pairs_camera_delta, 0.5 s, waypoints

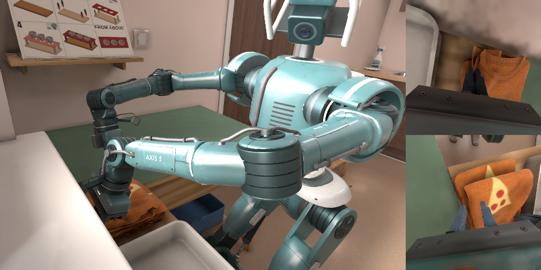R -256 103 775, 14 98 17, 61 5 -79, 32. L -247 212 603, -43 85 31, -61 -52 60, 4. Base. Camera 516, 7 -92 -39

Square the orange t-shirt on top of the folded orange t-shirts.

R: position x=+1 y=+2 z=+3 rotation rx=-1.0 ry=-3.8 rz=-1.3 | L: position x=+0 y=+0 z=+0 grip=-4 | base forward=+0 left=+0 turn_left=+0.0
